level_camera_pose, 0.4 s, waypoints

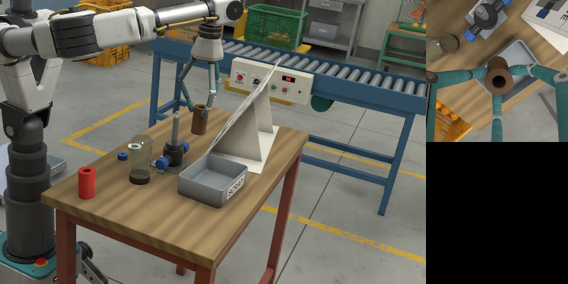R 22 482 1260, 0 100 1, 99 1 -13, 36, tips 0 -22 199, 23 13 199, -21 12 199. Camera 704, 5 41 91, 99 -12 0
R506621565500600501599501487036t500500500i500500500m500500500

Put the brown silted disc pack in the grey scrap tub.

R514639553500600500598500478021t500515496i479488493m520490493
